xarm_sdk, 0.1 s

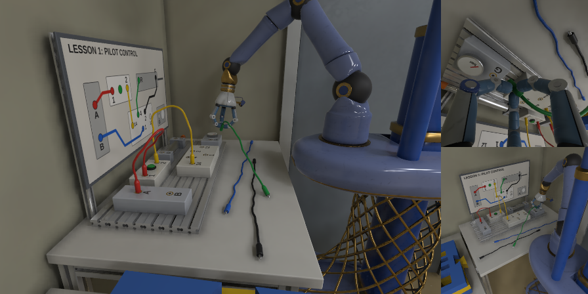R 496 -153 120, 14 18 -97, -22 96 15, 11, tips 0 -13 130, 12 6 132, -13 6 132. Base. Camera 375 848 378, 12 -94 -32, -99 -12 -1
arm.set_servo_cartesian([495.9, -153.0, 120.3, 171.4, 10.0, -168.5])
arm.set_gripper_position(64)
arm.move_thumb(0.0, -12.8, 130.5)
arm.move_index(12.1, 5.6, 132.1)
arm.move_middle(-12.6, 5.8, 132.2)
base.move(0.0, 0.0, 0.0)

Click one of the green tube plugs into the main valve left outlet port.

arm.set_servo_cartesian([529.1, -110.8, 126.0, 158.9, 10.7, -170.0])
arm.set_gripper_position(0)
arm.move_thumb(0.0, -13.1, 131.2)
arm.move_index(-1.9, 2.6, 122.1)
arm.move_middle(1.4, 3.8, 122.2)
base.move(0.1, 0.0, 0.0)
